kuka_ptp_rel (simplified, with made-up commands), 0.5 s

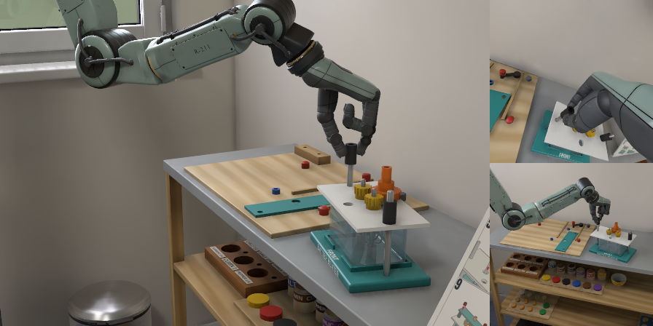R joints 49 18 93 21 -75 -29, 547 -393 173, 8 -1 -100, 95 -31 8, 4, tips 20 40 148, 21 72 150, 8 54 75, -14 51 68. Torso joints 828. Camera 3 -1412 477, 31 91 -28, 94 -33 -1

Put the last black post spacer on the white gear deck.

PTP_REL {A1 -0.05, A2 -0.48, A3 -1.42, A4 0.17, A5 1.79, A6 -0.66}
GRIP(0.0)
